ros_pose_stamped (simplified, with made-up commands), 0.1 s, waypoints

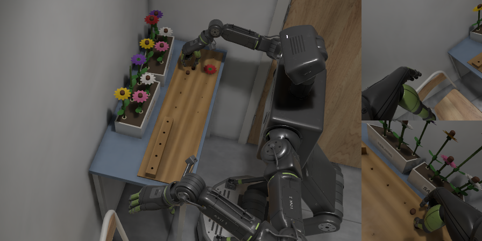R 459 -416 819, -4 10 -99, 96 26 -1, 18, tips 15 24 124, 15 69 126, 6 44 75, -10 40 66, -21 39 60. L 381 447 1072, 0 0 -100, -100 0 0, 96, tips 15 12 123, 21 -106 124, 4 -106 125, -13 -107 122, -28 -104 102. Base. Camera 221 992 2254, 11 -60 -80, -97 -25 5
right_pose: {position: {x: 0.4591, y: -0.4160, z: 0.8188}, orientation: {x: -0.606, y: -0.794, z: -0.027, w: 0.044}}
right_gripper: {position: 0.0177}
right_thumb: {thumb_x: 0.0149, thumb_y: 0.0240, thumb_z: 0.1244}
right_index: {index_x: 0.0151, index_y: 0.0694, index_z: 0.1256}
right_middle: {middle_x: 0.0062, middle_y: 0.0439, middle_z: 0.0746}
right_ring: {ring_x: -0.0097, ring_y: 0.0402, ring_z: 0.0665}
right_little: {little_x: -0.0214, little_y: 0.0390, little_z: 0.0597}
left_pose: {position: {x: 0.3811, y: 0.4469, z: 1.0716}, orientation: {x: 0.707, y: -0.707, z: 0.000, w: 0.001}}
left_gripper: {position: 0.0960}
left_thumb: {thumb_x: 0.0150, thumb_y: 0.0120, thumb_z: 0.1231}
left_index: {index_x: 0.0211, index_y: -0.1056, index_z: 0.1242}
left_middle: {middle_x: 0.0040, middle_y: -0.1062, middle_z: 0.1253}
left_ring: {ring_x: -0.0125, ring_y: -0.1069, ring_z: 0.1215}
left_little: {little_x: -0.0281, little_y: -0.1044, little_z: 0.1022}
base: {forward: 0.0000, left: 0.0000, turn_left: 0.000}

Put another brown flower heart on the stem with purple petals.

right_pose: {position: {x: 0.4594, y: -0.4193, z: 0.8127}, orientation: {x: -0.606, y: -0.794, z: -0.026, w: 0.044}}
right_gripper: {position: 0.0175}
right_thumb: {thumb_x: 0.0150, thumb_y: 0.0238, thumb_z: 0.1244}
right_index: {index_x: 0.0148, index_y: 0.0695, index_z: 0.1256}
right_middle: {middle_x: 0.0061, middle_y: 0.0439, middle_z: 0.0746}
right_ring: {ring_x: -0.0098, ring_y: 0.0410, ring_z: 0.0660}
right_little: {little_x: -0.0213, little_y: 0.0390, little_z: 0.0602}
left_pose: {position: {x: 0.3811, y: 0.4470, z: 1.0714}, orientation: {x: 0.707, y: -0.707, z: 0.000, w: 0.001}}
base: {forward: 0.0004, left: 0.0003, turn_left: 0.000}
